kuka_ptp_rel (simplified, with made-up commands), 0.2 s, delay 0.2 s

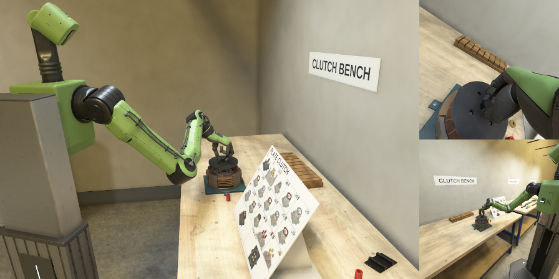R joints 15 36 107 -106 67, 485 -440 131, 4 -3 -100, 32 -95 4, 15, tips 16 30 124, 24 59 126, 7 60 126, -10 43 56. Torso joints 779. Base. Camera -738 -783 646, 90 30 -32, 30 -95 -5

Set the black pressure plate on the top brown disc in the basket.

PTP_REL {A1 -0.09, A2 0.01, A3 -0.13, A4 0.09, A5 0.22}
GRIP(0.3)
